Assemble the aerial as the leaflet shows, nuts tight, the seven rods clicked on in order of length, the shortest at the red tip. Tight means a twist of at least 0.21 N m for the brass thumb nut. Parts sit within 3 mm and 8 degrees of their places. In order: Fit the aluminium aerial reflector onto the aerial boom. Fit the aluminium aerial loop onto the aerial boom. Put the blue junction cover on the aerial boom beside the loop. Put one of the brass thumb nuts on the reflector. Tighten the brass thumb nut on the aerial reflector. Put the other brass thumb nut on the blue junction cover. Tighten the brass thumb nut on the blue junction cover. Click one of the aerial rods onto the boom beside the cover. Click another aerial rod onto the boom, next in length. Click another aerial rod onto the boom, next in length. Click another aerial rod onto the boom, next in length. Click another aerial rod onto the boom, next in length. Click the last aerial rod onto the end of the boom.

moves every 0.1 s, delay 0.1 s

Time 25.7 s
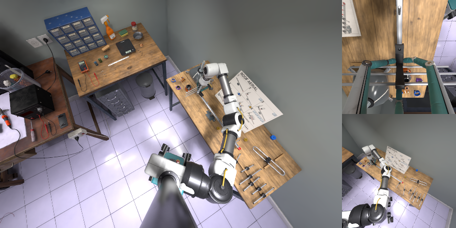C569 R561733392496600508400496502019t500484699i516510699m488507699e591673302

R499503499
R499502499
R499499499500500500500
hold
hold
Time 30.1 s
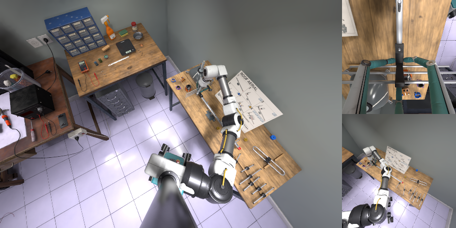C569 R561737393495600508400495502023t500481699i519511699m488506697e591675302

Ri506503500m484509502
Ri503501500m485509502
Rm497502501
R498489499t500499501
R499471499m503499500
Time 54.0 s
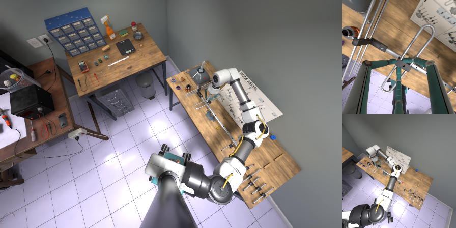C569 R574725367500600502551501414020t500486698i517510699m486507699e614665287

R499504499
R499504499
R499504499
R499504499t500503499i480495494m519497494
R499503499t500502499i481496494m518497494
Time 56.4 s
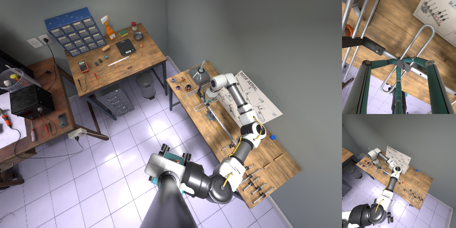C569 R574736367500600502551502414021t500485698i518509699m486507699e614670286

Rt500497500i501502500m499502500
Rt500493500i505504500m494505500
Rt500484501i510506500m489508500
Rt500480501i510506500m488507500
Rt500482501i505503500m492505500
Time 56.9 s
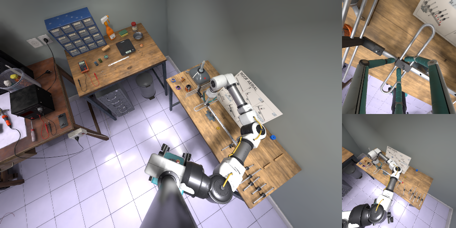C569 R574737367500600502551502414037t500477698i524513699m479512699e614670286

Rt500488500
Rt500495500
Rt500499500
Rt500502501
Rt500503501
Rt500505501
Rt500506500
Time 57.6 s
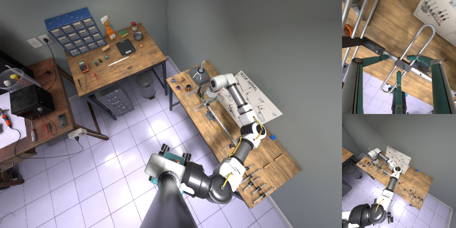C569 R574736367499600502551502414059t500460700i529517699m471517699e614670286

Rt500506500
Rt500505500
Rt500504500
R499498499
R501487498500501499500
R505476496500502499500
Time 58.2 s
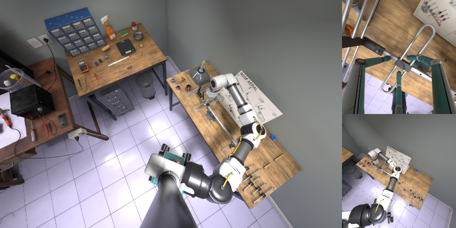C569 R574736367499600502551502414054t500467700i529517699m471517699e614670286

R515472490500506500500t500499500
R528478483500511501500
R544486473500519501500
R555490466500524502500
R560491460500529502500
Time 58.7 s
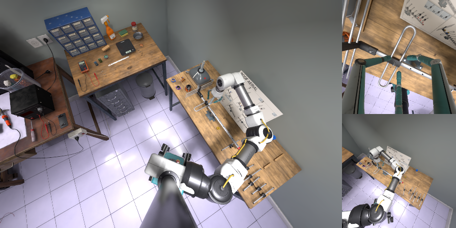C569 R584728361500600502540502408054t500467700i529517699m471517699e621667279

R562491457500532502500
R561493455500534501500
R560494454500536501500
R558496452500538501500
R558497451500540502500
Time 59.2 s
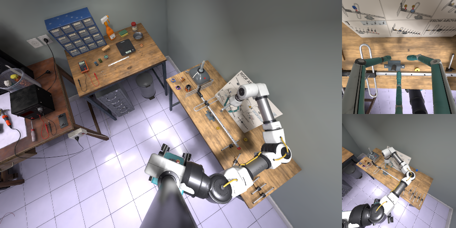C569 R611725343498600504491504400054t500467700i529517699m471517699e635666255

R556499449500542502500
R555499448501543501500
R554500447501544500500
R554499447501544500500
R555500448501545500500
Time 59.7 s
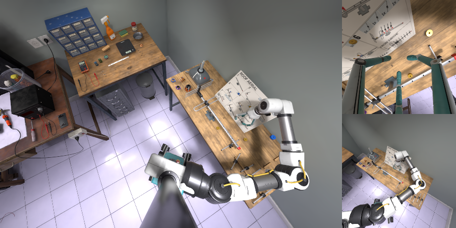C569 R636725321499600506433504426054t500467700i529517699m471517699e641663228

R556501450501544500500
R559503455502543500500
R563506460502542500500
R566510469502540499500
R569514478501537499500
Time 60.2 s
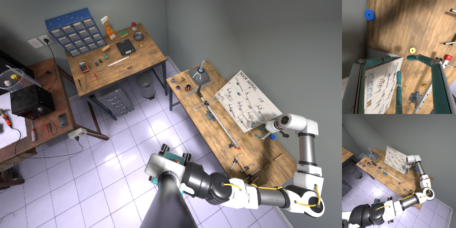C569 R663726300503600508401504485054t500467700i529517699m471517699e641658207

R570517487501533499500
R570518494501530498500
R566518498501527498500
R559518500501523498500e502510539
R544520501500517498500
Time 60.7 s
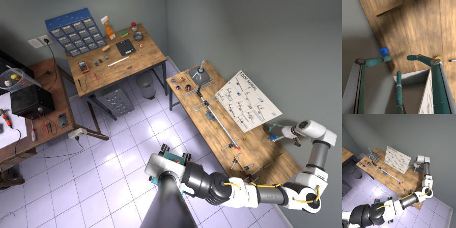C569 R694734294507599507407504536054t500467700i529517699m471517699e641661213

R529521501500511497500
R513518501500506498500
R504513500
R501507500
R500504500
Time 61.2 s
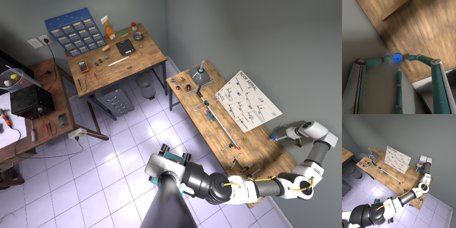C569 R708743294510599506415506553054t500467700i529517699m472518699e641664222

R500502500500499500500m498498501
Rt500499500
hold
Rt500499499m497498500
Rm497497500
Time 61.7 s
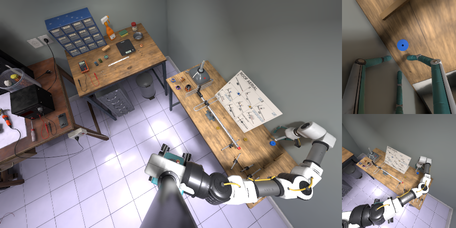C569 R708744294511599506415506553054t500467700i529517699m473518700e641664221

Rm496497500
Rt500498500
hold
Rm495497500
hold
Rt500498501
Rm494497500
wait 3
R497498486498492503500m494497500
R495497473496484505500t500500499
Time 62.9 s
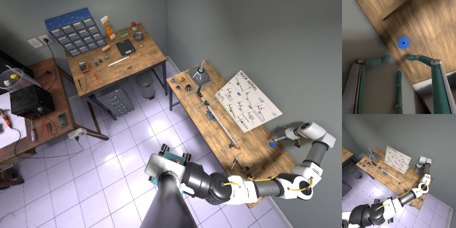C569 R709744294511599506415507552055t500465700i529517699m471517699e642664221

R493497465496481506500
R492496468496482505500t500501500m503502500
R493497477497487503500m504502500
R495498486498492502500m504502500
R496499493
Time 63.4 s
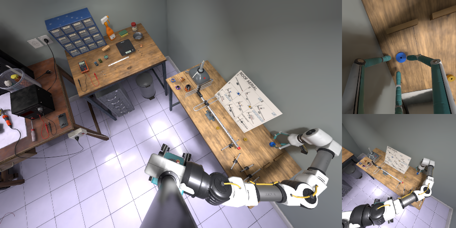C569 R705744281504600502404503529055t500466700i529517699m469516699e641662214

hold
hold
hold
R497510499
R497521499
R497525498
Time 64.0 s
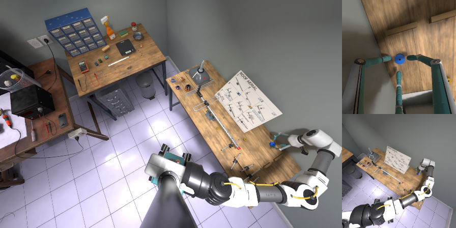C569 R705745280503600502404502528055t500466700i529517699m471517699e641662213

R498520499
R498513499
R498507500
R499503500
hold
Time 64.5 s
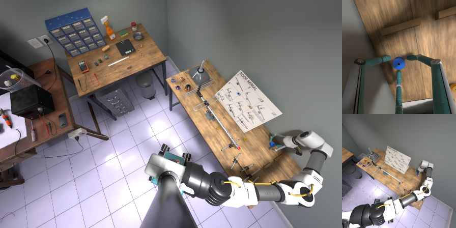C569 R704754279503600502404502528055t500466700i529517699m471517699e640665214

R498499499
R498499499
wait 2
Rt500505500i496498501m504498500
R498498501
Rt500505500m504498500
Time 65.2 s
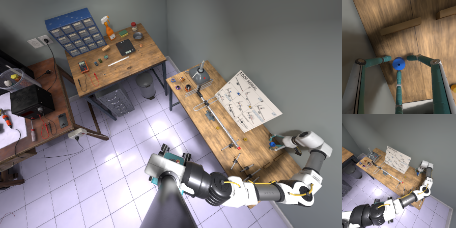C569 R705754280503600502404502528051t500469700i528516699m472516699e640666214

Rt500505500i495497500m504497500
Rt500505500i495497500m504497500
Rt500505500i495497500m504498500
Rt500505500i495497500m504498500
Rt500505500i495497500m504498500
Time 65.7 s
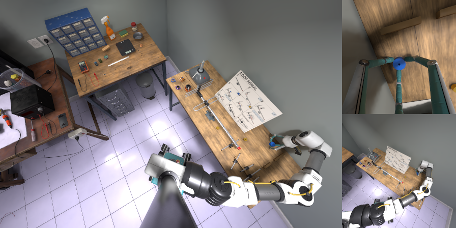C569 R705754280503600502404502528036t500477700i522512700m478512699e640666214

Rt500501500i498499500m501500500
Rt500507498i491495497m508495497
Rt500513495i483490494m516490494
R498497499t500517494i478487491m522487492
R497483499
R493469500
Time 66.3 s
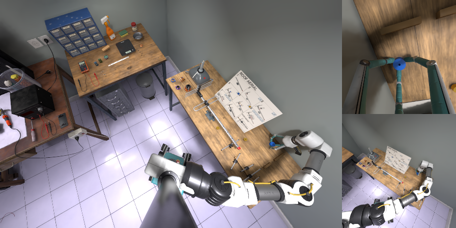C569 R704754280503600502404502528032t500480699i520512699m480512699e640666214

R481465502
R465471504
R448480507
R435484511
R428485516
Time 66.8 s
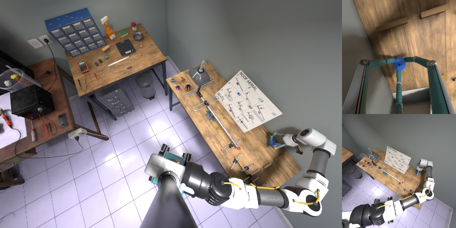C569 R694743281504600502404503528031t500480699i519512699m480511699e640660206

R426485521
R427486526
R428486530
R431486535
R433485539
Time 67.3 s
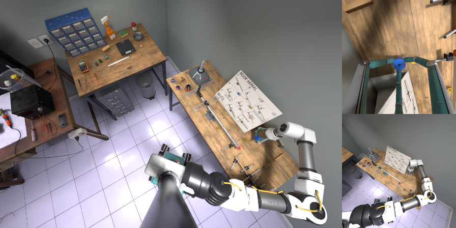C569 R663737291504600502404503528031t500480699i519512699m480511699e640658203

R436485543e503512540
R438485546e502512547
R441485549m522489492e500511553
R442486550
R443486551
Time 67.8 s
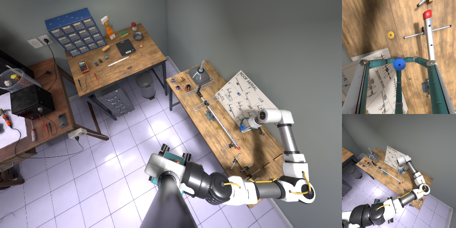C569 R635731311504600502404503528031t500480699i519512699m480512699e641664221

R444485552
R444485552
R444485552
R444485552
R443485552
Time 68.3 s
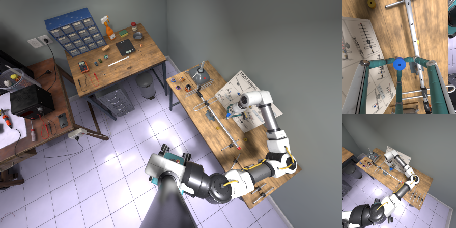C569 R611726334503600502404503528031t500480699i520512699m480512699e636668249

R443486552
R444486551
R446486549e464486555
R450487545e465480549
R460494536e471484537
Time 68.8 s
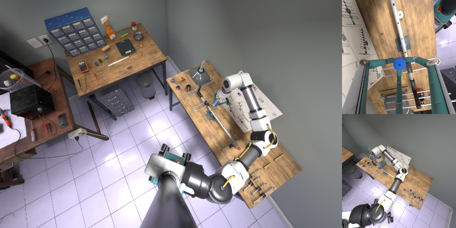C569 R587720357503600501404503528031t500480699i520512699m480512699e622666277

R471502525
R485508514
R493509505
R498507500
hold
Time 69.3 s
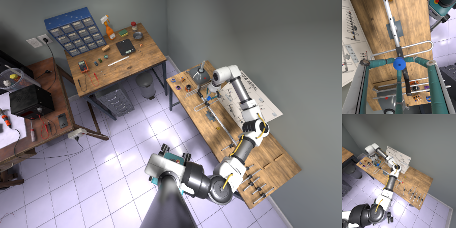C569 R576721367503600501404503528031t500480699i520512699m480512699e613663288

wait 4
R499499499
hold
hold
R501503491500499500500
R504507484
